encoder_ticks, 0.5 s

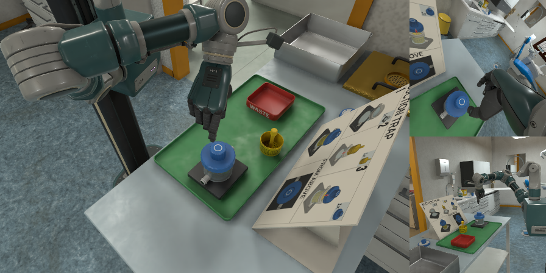R joints 143 35 -120 103 -74 113 -47, 467 -191 216, 0 1 -100, 14 -99 -1, 36, tips 15 12 124, 15 82 125, 6 43 74, -10 40 66, -22 39 60. Torso joints 550. Camera 630 -552 662, -30 56 -77, 90 44 -4
3678,2444,686,3220,1202,3337,1513,36,15,12,124,15,82,125,6,43,74,-10,40,66,-22,39,60,550

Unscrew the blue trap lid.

3674,2396,611,3191,1283,3320,1659,36,15,12,124,15,82,125,6,43,75,-10,41,66,-21,39,60,550
